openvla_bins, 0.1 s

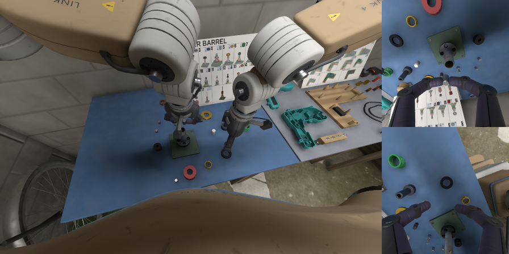R 131 44 458, 0 54 84, -32 80 -51, 44, tips 0 -37 137, 0 24 131. L -21 -16 449, 2 30 95, -100 -6 4, 7, tips 0 13 130, 0 -11 130. Base. Head -6 57. Camera 529, 0 -53 -85

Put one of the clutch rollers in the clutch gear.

128 128 128 128 128 128 65 128 129 128 128 125 128 127 141 139 128 125 121 0 128 128 128 128 128 128 128 128 128 128 128
